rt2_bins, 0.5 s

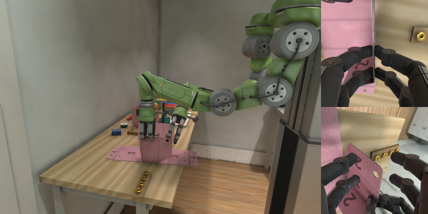R 473 103 124, 21 64 -74, -16 77 62, 45, tips 18 -31 146, 18 31 147, -18 30 147, -18 -30 146. L 582 121 125, -1 -8 -100, 0 100 -8, 0, tips 19 4 145, 18 -7 146, -18 -5 146, -18 6 146. Base. Camera 403 958 487, 14 -96 -25, -99 -15 2

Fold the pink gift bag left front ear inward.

0 127 124 108 128 128 128 164 128 128 128 128 128 128 128 128 128 128 128 128 128 123 128 139 129 128 255 128 128 128 128 128 128 128 128 128 128 128 128 128 128 128
